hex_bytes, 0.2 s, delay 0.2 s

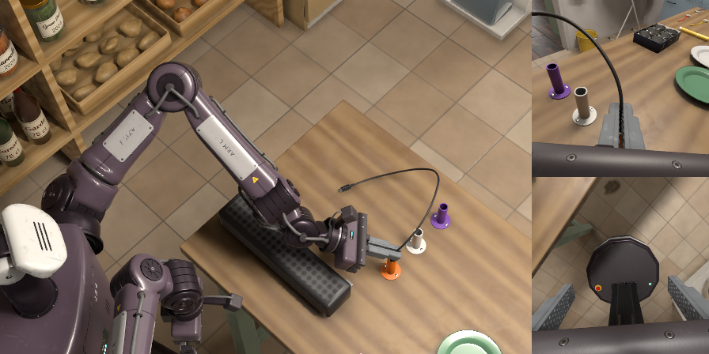R -234 1542 572, 0 100 0, 0 0 -100, 110. L 148 1615 750, 90 44 -8, -9 -1 -100, 3. Camera 1697, -6 86 50, 100 7 0

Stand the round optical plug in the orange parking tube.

8008008008008008000007FF7FD8038008008009E6
